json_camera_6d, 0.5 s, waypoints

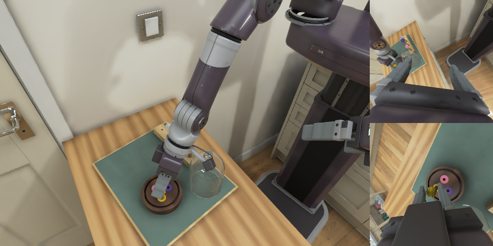R -66 170 631, -36 84 40, 12 -38 92, 34. L 279 31 458, -28 7 96, 93 25 25, 94. Camera 651, -1 -70 -71
{"right": {"position": [-0.066, 0.170, 0.631], "rotation": [-0.924, -0.380, -0.033, 0.124, -0.380, 0.917], "gripper": 0.034}, "left": {"position": [0.279, 0.031, 0.458], "rotation": [0.222, -0.965, 0.138, 0.934, 0.251, 0.254], "gripper": 0.094}}

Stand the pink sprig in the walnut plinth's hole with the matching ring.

{"right": {"position": [-0.048, 0.109, 0.620], "rotation": [-0.919, -0.395, -0.015, 0.147, -0.376, 0.915], "gripper": 0.037}, "left": {"position": [0.279, 0.031, 0.458], "rotation": [0.222, -0.965, 0.138, 0.934, 0.251, 0.254], "gripper": 0.094}}
